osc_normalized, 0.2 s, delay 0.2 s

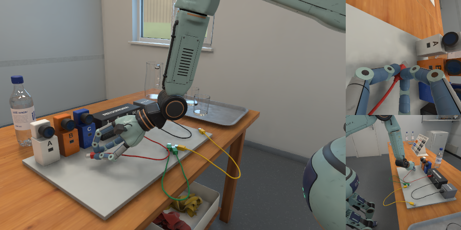R 579 191 59, 60 56 -57, 80 -45 41, 5, tips 0 -15 144, 2 2 138, -11 9 144. Base. Camera 95 548 389, 52 -78 -34, -82 -56 5

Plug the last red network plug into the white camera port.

[0.006, 0.033, 0.088, 0.018, -0.006, -0.139, 1.00, 0.000, 0.000, 0.000, 0.000, 0.000, 0.000, 0.000, 0.000, 0.000, 0.000, 0.000, 0.000]
